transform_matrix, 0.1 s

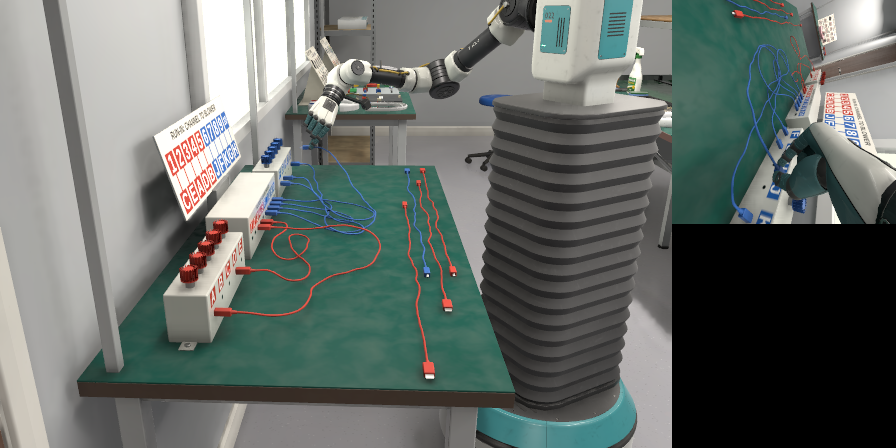R 516 -461 113, 47 -23 -85, 44 90 0, 0, tips 15 36 124, 16 58 126, 7 45 63, -10 43 56, -22 42 51. Base. Camera 1209 1122 507, -41 -84 -35, -90 44 -1
matrix: -0.768 0.435 0.470 0.516 0.369 0.900 -0.231 -0.461 -0.523 -0.004 -0.852 0.113; gripper: 0.000; thumb: 0.015 0.036 0.124; index: 0.016 0.058 0.126; middle: 0.007 0.045 0.063; ring: -0.010 0.043 0.056; little: -0.022 0.042 0.051
base: 0.000 0.000 0.000

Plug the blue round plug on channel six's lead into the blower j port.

matrix: -0.769 0.435 0.469 0.516 0.369 0.900 -0.231 -0.461 -0.523 -0.005 -0.852 0.105; thumb: 0.016 0.047 0.121; index: 0.018 0.046 0.123; little: -0.021 0.042 0.051
